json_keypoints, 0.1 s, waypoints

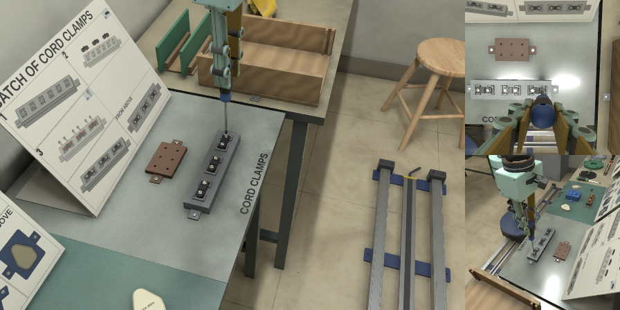R 622 -677 215, 0 -1 -100, -12 -99 1, 32. Camera 394 28 726, 21 -67 -71, -96 -29 0
{"arm": {"points": [621.3, -676.0, 334.9, 624.9, -651.1, 214.8, 618.5, -702.5, 215.1]}}

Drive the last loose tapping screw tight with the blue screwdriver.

{"arm": {"points": [622.4, -674.0, 329.9, 627.0, -666.1, 209.9, 617.7, -683.8, 210.0]}}
